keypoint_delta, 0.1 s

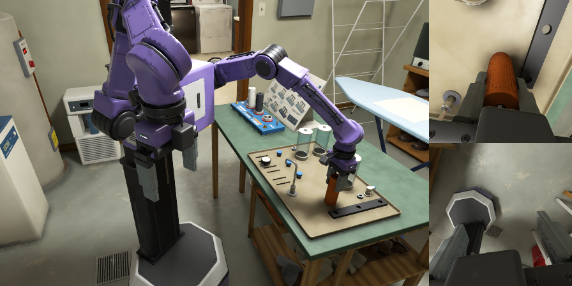R -81 320 413, 0 100 0, -58 0 -82, 94. L 421 645 784, 0 100 0, 32 0 -95, 38. Base. Camera 736, 0 51 86, 100 1 0

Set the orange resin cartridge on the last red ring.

L500469500497500509503500491 B500500500
